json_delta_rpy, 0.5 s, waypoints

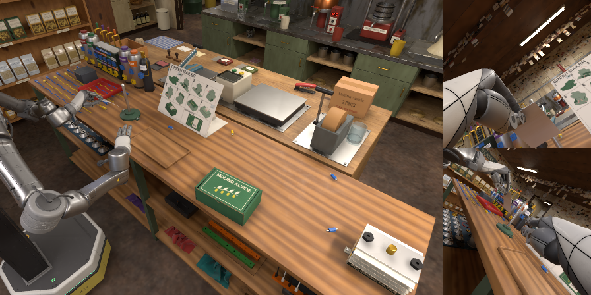R 475 -324 73, 33 41 -85, 54 66 53, 38, tips 30 105 101, 29 152 109, 5 166 110, -19 156 105. L 566 -2 185, 88 9 -47, -47 -5 -88, 0, tips 18 -45 133, 18 -56 135, 7 -48 68, -11 -47 60. Base. Camera 28 -1313 935, 58 49 -65, 65 -76 0

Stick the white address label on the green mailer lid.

{"right": {"position": {"x": 0.2, "y": -0.5, "z": -0.3}, "rotation": {"roll": 0.0, "pitch": 0.1, "yaw": 0.1}, "grip": 0.36, "thumb": {"thumb_x": 0.1, "thumb_y": -0.5, "thumb_z": 0.6}, "index": {"index_x": -0.3, "index_y": 2.6, "index_z": -4.4}, "ring": {"ring_x": 0.0, "ring_y": 0.4, "ring_z": 0.3}}, "left": {"position": {"x": 0.1, "y": -0.6, "z": 0.0}, "rotation": {"roll": -0.1, "pitch": -0.1, "yaw": -0.6}, "thumb": {"thumb_x": 0.6, "thumb_y": -14.2, "thumb_z": -5.7}, "index": {"index_x": 2.7, "index_y": 14.6, "index_z": -6.8}, "middle": {"middle_x": 0.0, "middle_y": 0.0, "middle_z": -0.1}, "ring": {"ring_x": 0.0, "ring_y": -0.1, "ring_z": 0.0}}, "base": {"forward": -4.4, "left": -132.9, "turn_left": -0.1}}
